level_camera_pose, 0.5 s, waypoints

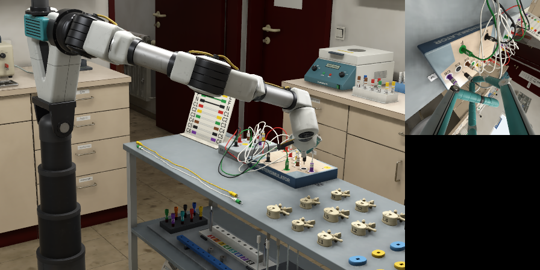R 358 661 2045, 17 56 81, 12 -83 55, 33, tips 0 53 154, 7 3 199, -7 3 199. Base. Camera 763, 0 28 96, 100 -2 0
R589665761517556581512417555033t500500500i500500500m500500500 B500500500

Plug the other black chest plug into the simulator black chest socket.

R589666761517557581512418555017i489499497m510499496
